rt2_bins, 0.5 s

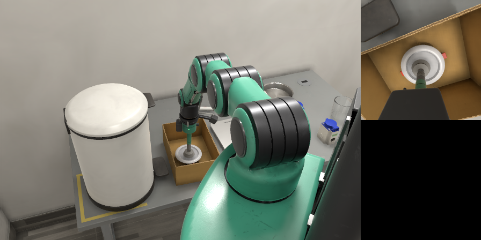R 404 -400 28, 0 1 -100, 42 -91 -1, 40. Camera -5 437 982, 36 -68 -64, -89 -46 -1

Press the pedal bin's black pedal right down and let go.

0 134 141 175 134 122 128 0
